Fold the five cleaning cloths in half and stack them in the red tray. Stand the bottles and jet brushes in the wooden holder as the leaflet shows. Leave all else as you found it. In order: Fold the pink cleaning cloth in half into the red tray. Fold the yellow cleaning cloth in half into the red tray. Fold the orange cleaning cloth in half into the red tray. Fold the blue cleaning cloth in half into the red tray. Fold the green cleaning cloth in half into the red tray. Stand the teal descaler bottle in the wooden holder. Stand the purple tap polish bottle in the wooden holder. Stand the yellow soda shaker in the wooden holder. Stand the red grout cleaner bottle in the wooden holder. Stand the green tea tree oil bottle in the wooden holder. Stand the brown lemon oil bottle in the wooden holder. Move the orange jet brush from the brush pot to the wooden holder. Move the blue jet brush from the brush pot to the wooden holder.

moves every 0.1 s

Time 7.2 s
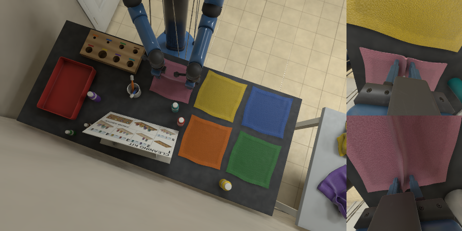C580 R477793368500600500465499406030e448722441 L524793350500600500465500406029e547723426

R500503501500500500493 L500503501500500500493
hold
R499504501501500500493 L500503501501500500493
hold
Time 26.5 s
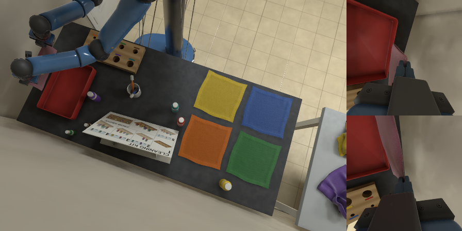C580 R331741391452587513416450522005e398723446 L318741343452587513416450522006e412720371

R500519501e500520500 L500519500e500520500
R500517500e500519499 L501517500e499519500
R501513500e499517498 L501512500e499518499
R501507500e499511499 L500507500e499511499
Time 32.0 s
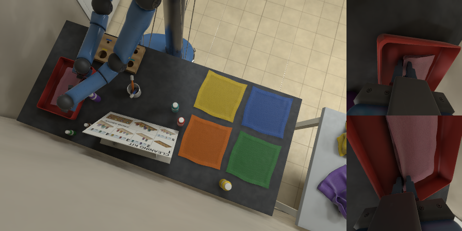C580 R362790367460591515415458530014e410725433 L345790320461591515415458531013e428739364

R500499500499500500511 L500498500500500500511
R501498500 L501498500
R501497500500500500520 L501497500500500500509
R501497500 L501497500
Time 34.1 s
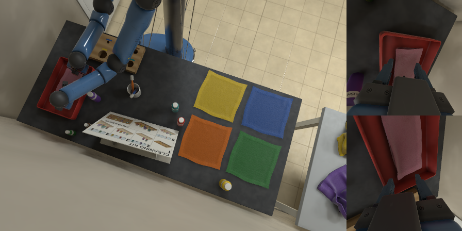C580 R363773366460591514415458531059e411726434 L346773319461591515415458531058e428738362

R500490500e500489499 L500490500e500490500
R500485500e500484499 L500485501e500485500
R501480501e500481500 L501480501e500482500
R501476501e500479499 L501476500e500479500
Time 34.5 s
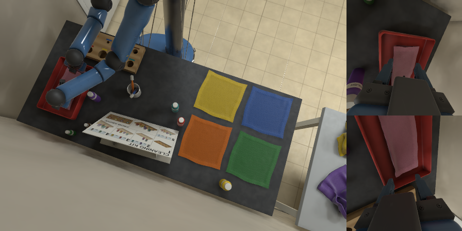C580 R363765366460591514415458531059e411720434 L347765320461591514415458531058e428732363

R500475500e500478499 L500474500e499478499
R500476500e500478499 L500476500e499479500
R500478500e500479499 L500479500e500480500
R500480500e500480500 L500480500e500480500
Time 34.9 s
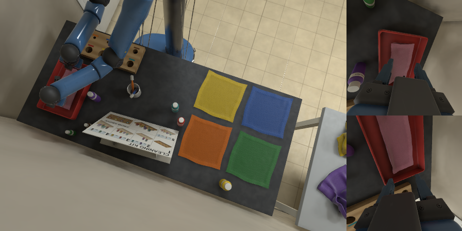C580 R363755366460591514415458531059e411710434 L346755319461591514415458531058e428722362

R500479501e500480500 L500479501e500480500
R500479501e500479500 L500479501e500480500
R501480501e500479499 L500480501e500480500
R501480500e500479499 L500480500e500480500
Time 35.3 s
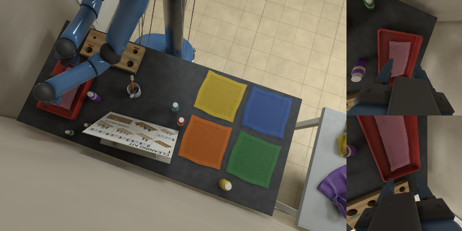C580 R363746366460591514415458531059e411701434 L346745320461591514415458531058e428713362

R500479500e500479499 L501479500e500480500
R500479500e500479499 L501479500e500480500
R500481500e500479500 L500481500e500480500
R500480500e500479500 L500480500e500480500
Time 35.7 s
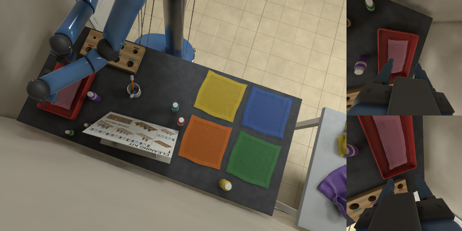C580 R363738366460591514415458531059e411692434 L346738319461591515415458531058e428704362

R500479501e500479500 L500479500e500480500
R500479501e500479500 L500479500e500480500
R500480500e500479499 L500480500e500480500
R501480500e500479499 L500480501e500480500
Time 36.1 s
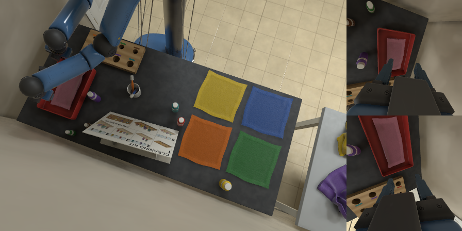C580 R363727366460591514415458531059e411683434 L346727319461591514415458531058e428695362

R501479500e500479500 L500479501e500480500
R500480500e500479500 L500480500e500480500
R500484501e500480500 L501484500e501481501
R500490501e500485500 L501490500e501486501
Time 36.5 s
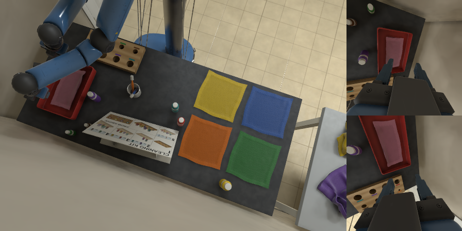C580 R363720366460591514415458531059e411674434 L347720320461591515415458531058e428686362

R500495500 L500495500
R500499500
hold
hold
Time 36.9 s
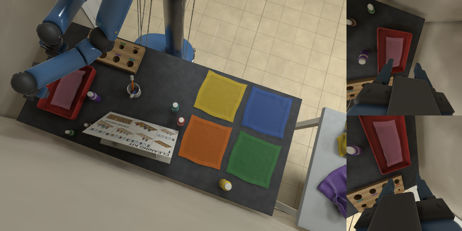C580 R363719366460591514415458531059e411672434 L346719319461591515415458531058e428684363

hold
hold
B499501502
B497505507
B495509513
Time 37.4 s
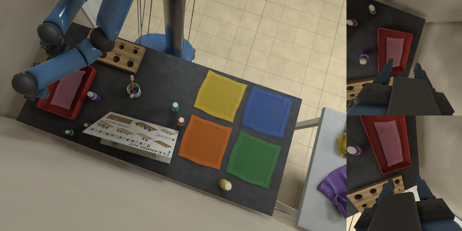C580 R365719365460591513414458530059e412672433 L348719318461591514414458531058e430684362

B493513519
B491517525
B488522530
B486525535
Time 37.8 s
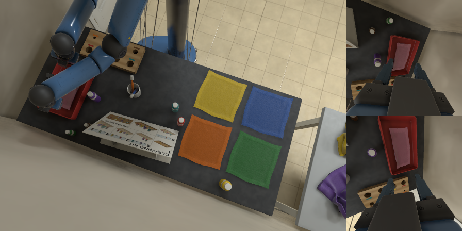C580 R379719352460591510412458523059e421672423 L366719304460591511412458524058e444684353

B484528540
B482530545
B480532549
B479535552
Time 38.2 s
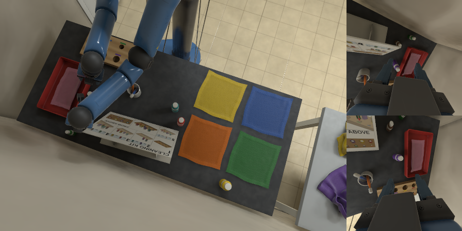C580 R403719333459591506410458513059e439672407 L396719284459591506410458514058e471684341

B478537555
B477538557
B476539559
B476541560
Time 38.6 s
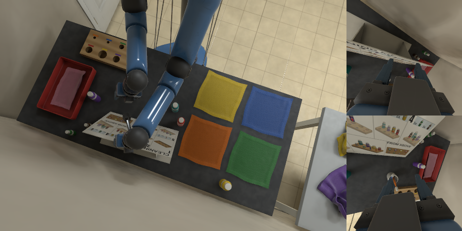C580 R448719310458591498409458495059e466672391 L450719260458591498409458496058e509684332

B476541560
B476540559
B476539559
B476538558
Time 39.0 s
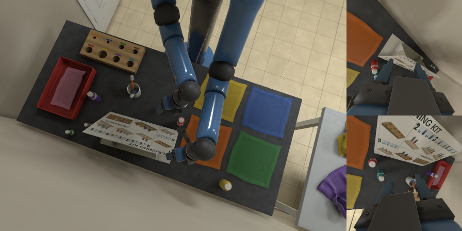C580 R494719296459591490412458478059e496672379 L506719247459591491412458479058e550684329

B477537556
B479536552
B481534549
B482531546
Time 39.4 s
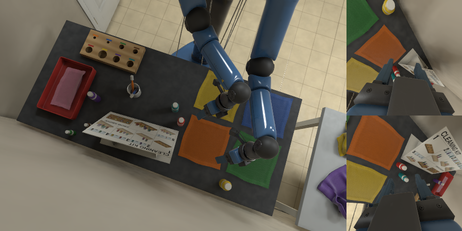C580 R537719291461591483417458464059e525672373 L556719246461591484417458465058e586684333

B484528542
B486525536
B488521531
B490517526
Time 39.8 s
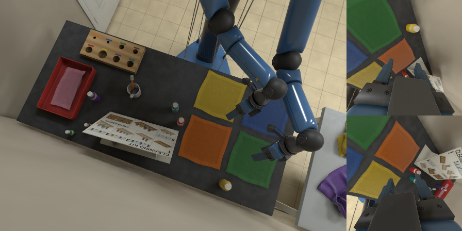C580 R564719292463591479421458455059e545672372 L588719248463591480421458456058e611684339

B492514521
B494510515
B497506509
hold
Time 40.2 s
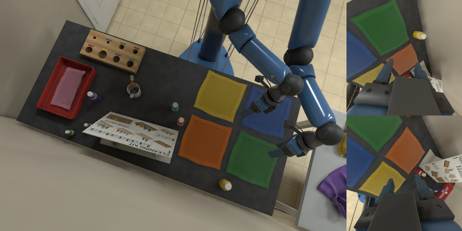C580 R579719294465591477424458451059e554672373 L606719252464591477424458451058e621684343

hold
hold
hold
hold
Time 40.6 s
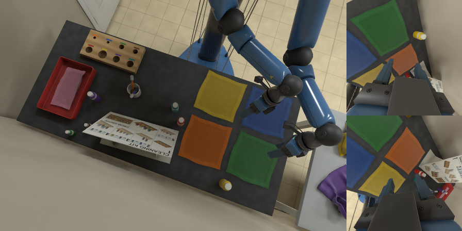C580 R578719293465591477424458451059e554672373 L605719251465591478423458451058e621684342

hold
hold
hold
L499500500
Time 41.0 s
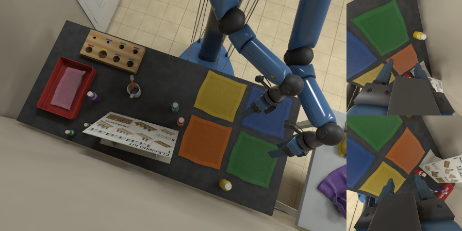C580 R579719294465591477424458451059e554672373 L606719252464591477424458451058e621684343

hold
R498501502 L499501502
R496504507501498499500 L499504509501498499500
R492509512501496498500 L498509516501496498500
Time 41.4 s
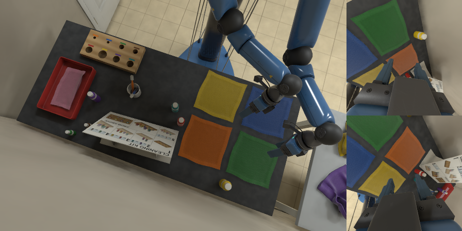C580 R578720295466591477424459449059e553674374 L605720253465591478424459450058e620685344

R487514518502494498500 L496514524502494497500
R484518523502492497500 L494517531502492497500
R481521526503491496500 L493521537503491496500
R480523528504491496500 L493523539504491496500
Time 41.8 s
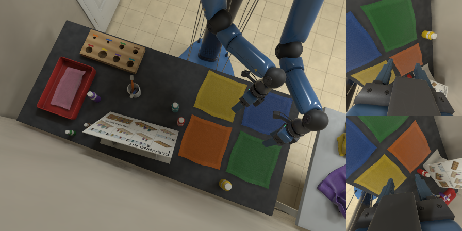C580 R571728304473593477429464440059e544688384 L604728266473593477428464440058e618695357

R481524528504491496500 L492524539504491496500
R481525528504491496500 L493525539504490496500
R482525527504491496500 L493525539504490496500
R482525527505491497500 L493525538505491496500
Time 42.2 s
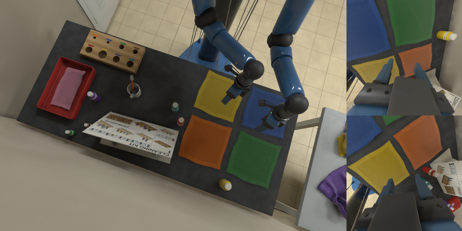C580 R563739317483596479436473428059e534698397 L600739284482596479436472428058e615703373

R482525526505491497500 L492526538505491496500
R483526526505491496500 L491526538506492496500
R483527526506492496500 L491527538506492496500
R483528525507492496500 L491528537506492496500
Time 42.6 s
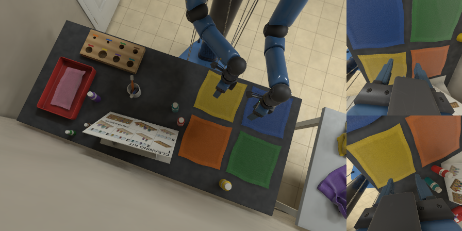C580 R556751329491598485445482418059e525704408 L597751301491598485445483418058e614707387

R484530523507492496500 L492530535507492497500
R485532522506493497500 L492532533507492497500
R487535520506494497500 L492535530506494497500
R489538517506495497500 L493538525505495497500
